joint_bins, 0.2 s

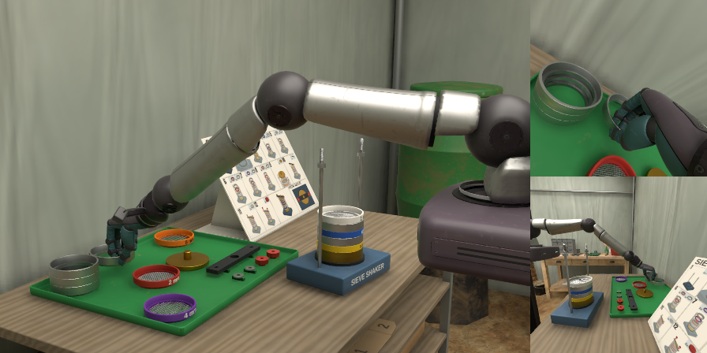R joints -16 83 -26 48 -19 3 53, 841 44 53, 26 -5 -96, 95 -17 26, 2, tips 15 36 124, 21 55 125, 4 52 125, -13 53 122, -28 50 109. Torso joints 775. Base. Camera -113 1058 551, 48 -84 -23, -87 -50 0

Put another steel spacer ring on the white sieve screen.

128 126 130 129 127 129 126 0 129 130 127 127 127 128 128 128 128 128 128 128 128 128 128 128 128 128 128
